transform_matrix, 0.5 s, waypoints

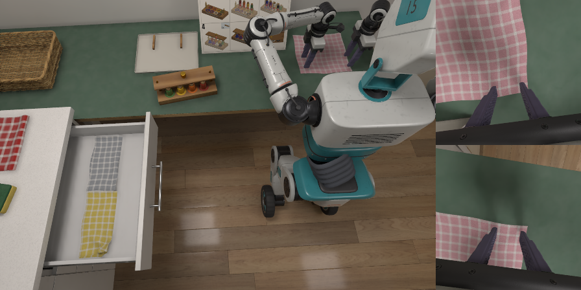R 439 -131 36, 0 1 -100, -100 -1 0, 52. L 441 74 35, 0 0 -100, -100 -2 0, 52. Base. Camera -408 505 1002, 40 0 -92, -3 -100 -2
right matrix: 0.015 -1.000 -0.002 0.439 -1.000 -0.015 0.007 -0.131 -0.007 0.002 -1.000 0.036; gripper: 0.052
left matrix: 0.019 -1.000 -0.001 0.441 -1.000 -0.019 -0.001 0.074 0.001 0.001 -1.000 0.035; gripper: 0.052
base: 0.000 0.000 0.000

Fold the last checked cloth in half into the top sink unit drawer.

right matrix: 0.018 -1.000 -0.010 0.506 -1.000 -0.018 0.003 -0.130 -0.004 0.010 -1.000 0.034
left matrix: 0.016 -1.000 -0.002 0.505 -1.000 -0.016 0.000 0.078 0.000 0.002 -1.000 0.033
